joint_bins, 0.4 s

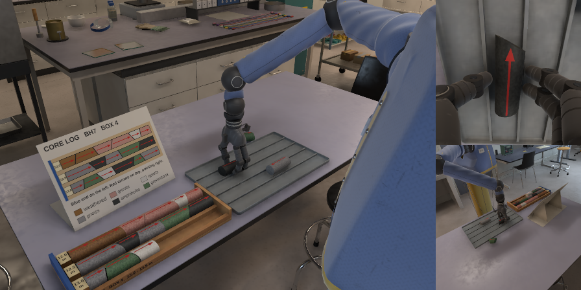R joints 94 60 -123 106 -61 -7 -23, 656 -458 34, 1 -1 -100, -92 39 -1, 48, tips 0 -36 176, 15 35 178, -15 34 178. Torso joints 755. Base. Camera 102 650 857, 42 -75 -51, -87 -49 0

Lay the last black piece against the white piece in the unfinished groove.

128 128 128 128 128 128 128 72 128 131 128 128 124 128 128 124 128 128 128 128 128
